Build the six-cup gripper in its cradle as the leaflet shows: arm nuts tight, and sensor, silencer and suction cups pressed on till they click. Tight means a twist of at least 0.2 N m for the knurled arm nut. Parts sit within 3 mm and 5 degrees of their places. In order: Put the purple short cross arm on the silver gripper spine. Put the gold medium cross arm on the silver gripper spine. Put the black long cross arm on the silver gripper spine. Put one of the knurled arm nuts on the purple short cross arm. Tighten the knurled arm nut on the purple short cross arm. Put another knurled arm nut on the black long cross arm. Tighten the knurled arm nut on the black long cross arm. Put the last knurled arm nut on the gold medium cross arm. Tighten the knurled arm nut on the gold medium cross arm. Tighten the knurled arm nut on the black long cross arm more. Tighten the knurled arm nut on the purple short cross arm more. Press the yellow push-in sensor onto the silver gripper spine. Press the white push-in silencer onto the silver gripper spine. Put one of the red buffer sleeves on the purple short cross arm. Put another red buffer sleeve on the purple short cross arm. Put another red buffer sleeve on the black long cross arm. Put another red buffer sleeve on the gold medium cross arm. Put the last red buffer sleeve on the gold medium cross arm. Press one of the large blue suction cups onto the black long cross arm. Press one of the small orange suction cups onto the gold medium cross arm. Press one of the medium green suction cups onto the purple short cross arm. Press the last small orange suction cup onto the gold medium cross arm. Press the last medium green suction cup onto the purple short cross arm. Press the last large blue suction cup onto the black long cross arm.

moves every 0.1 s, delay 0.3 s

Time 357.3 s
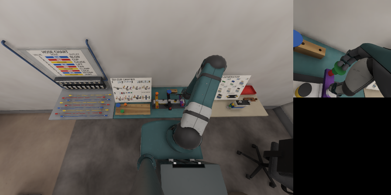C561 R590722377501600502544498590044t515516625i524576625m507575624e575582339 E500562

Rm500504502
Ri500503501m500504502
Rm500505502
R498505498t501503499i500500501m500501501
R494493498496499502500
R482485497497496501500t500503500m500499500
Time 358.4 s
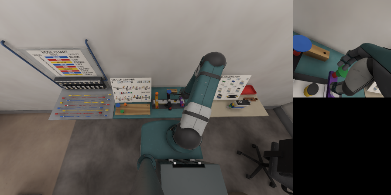C561 R578716375500600501536499593041t515520624i524576626m506576625e567576339 E500562

R443509489500486501500
R442509490500486500500
R443510491500485501500
R443510492500485501500
R443510493500484501500
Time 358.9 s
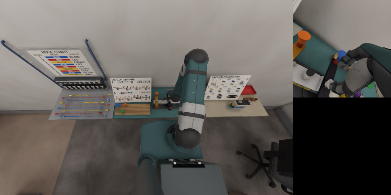C561 R549719369500600500512500599041t515519624i524575626m506576625e548579345 E500562

R442510493500484500500
R442510494500484501500
R442509496500485501500
R442509497500485501500
R442509498500486501500
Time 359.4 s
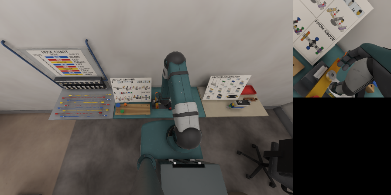C561 R520725365501600500483500598041t515519624i524575626m506576625e524585346 E500562

R442510498500486501500
R442509499500487500500
R443509500500488500500
R443509501500489501500
R443509500500489501500
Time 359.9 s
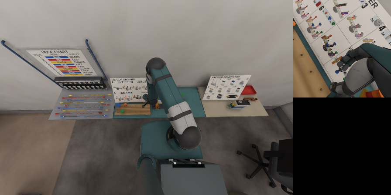C561 R489730364500600500457500590041t515519624i524575626m506576625e503590340 E500562

R443509499500489500500
R443509499500490500500
R444509498500491501500
R448509498500492501500
R456508497500493501500
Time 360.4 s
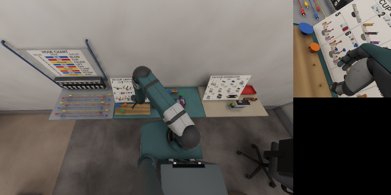C561 R459735365501600500439501579041t515519624i524575626m506576625e488597332 E500562

R470505497500495501500
R487502498
R497500499
hold
hold
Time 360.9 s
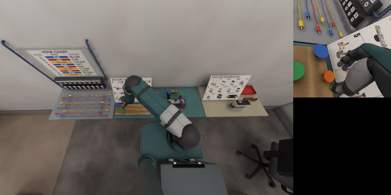C561 R437739364500600500430500571041t515519624i524575626m506576625e480603326 E500562

R500514500500500500500
R501527500
R501530500
R501524500
R501514500
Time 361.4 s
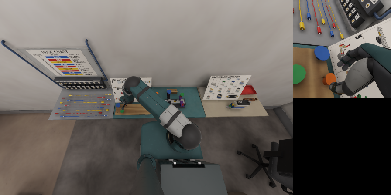C561 R437743364500600500430500571041t515519624i524575626m506576625e480609327 E500562

R501505500
hold
hold
Rt500506500i500494500m500495500
Rt500512500i500488500m500488500
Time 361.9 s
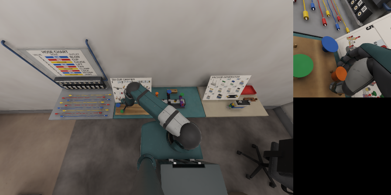C561 R437752364500600500430500571041t515519624i524575626m506576625e480616326 E500562

Ri500487500m500488500
Rt500510500i500494500m500490500
Rt500503500i500496500
Rt500499500m501500500
Rt500499499i500497499m500501499
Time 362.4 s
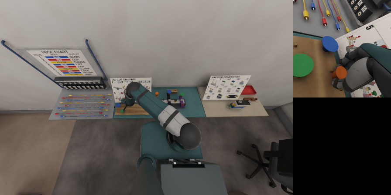C561 R437752364500600500430500571018t515530624i524563626m506563625e480616326 E500562

Rt500500499
R501498500t501503500i500497500m500498500
R505486499i500498500
R511475498500501500500t501503500
R526472496500503500500
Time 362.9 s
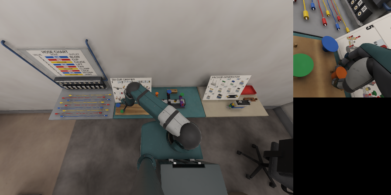C561 R437752364500600500430500571018t515529624i524561626m506563625e480615326 E500562

R542474494500506500500
R550478494500507500500
R551481493500508500500
R552482493499508500500
R553482493499509499500
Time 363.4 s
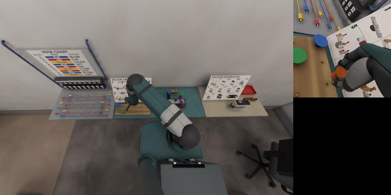C561 R453738362499600501435499576017t515529625i524561626m507562625e485599330 E500562

R553483493500509499500
R554484493500510500500
R554484493500511500500
R554484493500512499500
R555485494499513499500
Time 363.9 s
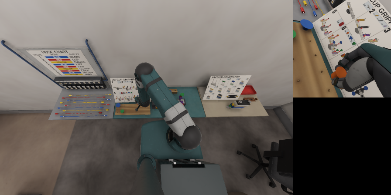C561 R481729357499600500449499586016t515530625i524561626m507562625e498588337 E500562

R555487494499513499500
R555489493500514499500
R554491493500515500500
R548497494500514500500
R539502495500511499500
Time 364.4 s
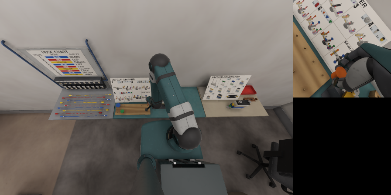C561 R509721353500600500471500596016t515530625i524561626m507561625e516581343 E500562

R523502497500506499500
R509501500
hold
hold
hold
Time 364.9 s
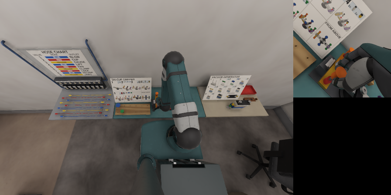C561 R525720351500600500487500599016t515530625i524561626m507561625e529583346 E500562

hold
hold
hold
R501500501
hold
hold
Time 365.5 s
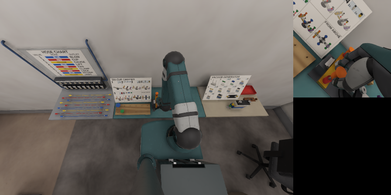C561 R525720351500600500487500599017t515529625i524561626m507562625e530583346 E500562

hold
R499505500
R499511499
R500514499
R500513500
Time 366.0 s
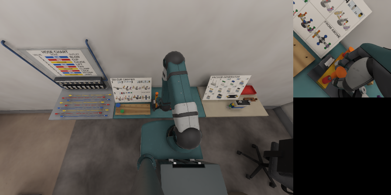C561 R525721351500600500487500599017t515529625i524561626m507562625e530583346 E500562

R500508500
hold
hold
hold
Rt500501500i500499500
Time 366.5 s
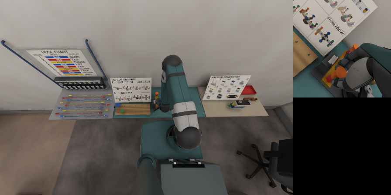C561 R525726351500600500487500599017t515529625i524561626m507562625e529589348 E500562

Rt500499500i500499500m500499500
Rt500498500i500502500m500502500
Rt500496500i500504500m500505500
Rt500490500i501513500m500512500
Rt500493500i499511500
Ri499507499m500506500
hold
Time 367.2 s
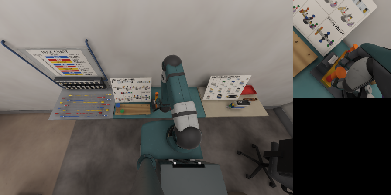C561 R525726351500600500487500599023t515526625i525564626m507565625e529589348 E500562

hold
hold
R500493500
R500479501
R501476497
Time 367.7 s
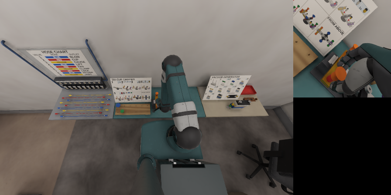C561 R525726351500600500487500599038t515520625i524573625m507573626e529589348 E500562

R502486491
R502497487
R502502486
R501506489
R500508495
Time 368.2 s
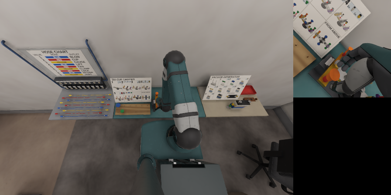C561 R526719348500600500487500599038t515520625i524574625m507573626e530582346 E500562

R500509499
R500508500
R501508499
R501511499
R501513499
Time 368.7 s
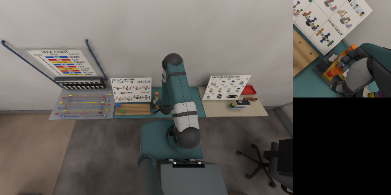C561 R526722345500600501487499599037t515520625i524573625m507572625e529586347 E500562

Ri500501501m499502501
hold
Ri500502502m500504502
hold
R501505498t500494500i501510502m500512502
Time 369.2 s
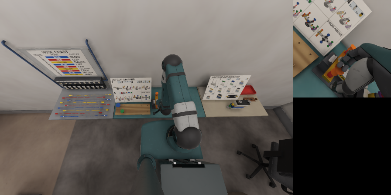C561 R525722346499600503487497599036t515520625i523572624m506571624e529588348 E500562

R499493499496499499500i501511502m500513502
R487486500497495499500i501511501m500512502
R470485500499490500500i500503500m500502500
R457492499501487501500i500498499m500497499
R450502499501486502500i500496499m500495499
R448509499500485502500
